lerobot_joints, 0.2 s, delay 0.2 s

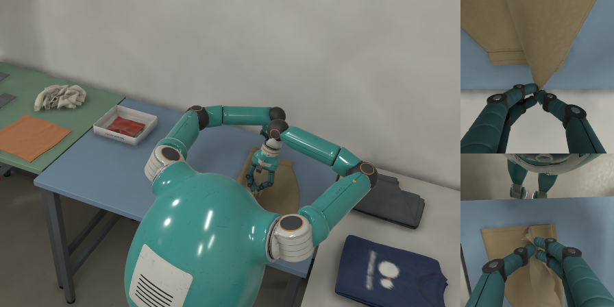R joints 115 39 -63 115 110 -90 -3, 318 36 996, -17 12 -98, -26 95 16, 0, tips 0 -11 145, 12 2 147, -12 3 146. L joints 99 48 -66 79 52 -88 -19, 695 202 924, 49 28 -82, -35 93 11, 0, tips 0 6 146, 12 -9 147, -12 -7 147. Torso joints 418. Base. Camera -826 -578 2093, 67 43 -60, 59 -80 9
{"right_j1.pos": 114.8, "right_j2.pos": 39.2, "right_j3.pos": -63.1, "right_j4.pos": 114.5, "right_j5.pos": 110.4, "right_j6.pos": -89.5, "right_j7.pos": -3.3, "right_grip.pos": 0, "right_thumb_x.pos": 0.0, "right_thumb_y.pos": -10.8, "right_thumb_z.pos": 144.8, "right_index_x.pos": 11.5, "right_index_y.pos": 2.5, "right_index_z.pos": 146.8, "right_middle_x.pos": -11.5, "right_middle_y.pos": 3.3, "right_middle_z.pos": 146.1, "left_j1.pos": 98.8, "left_j2.pos": 47.9, "left_j3.pos": -65.6, "left_j4.pos": 79.5, "left_j5.pos": 51.6, "left_j6.pos": -88.0, "left_j7.pos": -18.7, "left_grip.pos": 0, "left_thumb_x.pos": 0.0, "left_thumb_y.pos": 6.1, "left_thumb_z.pos": 146.0, "left_index_x.pos": 11.5, "left_index_y.pos": -8.7, "left_index_z.pos": 146.8, "left_middle_x.pos": -11.5, "left_middle_y.pos": -7.2, "left_middle_z.pos": 147.4, "t1.pos": 418.5, "forward.pos": 0.0, "left.pos": 0.0, "turn_left.pos": 0.0}

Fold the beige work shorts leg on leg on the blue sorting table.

{"right_j1.pos": 121.7, "right_j2.pos": 33.5, "right_j3.pos": -63.6, "right_j4.pos": 108.5, "right_j5.pos": 114.1, "right_j6.pos": -92.0, "right_j7.pos": -1.3, "right_grip.pos": 0, "right_thumb_x.pos": 0.0, "right_thumb_y.pos": 3.4, "right_thumb_z.pos": 138.1, "right_index_x.pos": 11.5, "right_index_y.pos": -10.2, "right_index_z.pos": 140.1, "right_middle_x.pos": -11.5, "right_middle_y.pos": -7.8, "right_middle_z.pos": 140.5, "left_j1.pos": 98.2, "left_j2.pos": 53.6, "left_j3.pos": -63.5, "left_j4.pos": 84.1, "left_j5.pos": 54.5, "left_j6.pos": -86.7, "left_j7.pos": -20.6, "left_grip.pos": 0, "left_thumb_x.pos": 0.0, "left_thumb_y.pos": -3.5, "left_thumb_z.pos": 141.4, "left_index_x.pos": 11.5, "left_index_y.pos": -2.2, "left_index_z.pos": 144.1, "left_middle_x.pos": -11.5, "left_middle_y.pos": 0.7, "left_middle_z.pos": 143.8, "t1.pos": 417.8, "forward.pos": 0.0, "left.pos": 0.0, "turn_left.pos": 0.0}
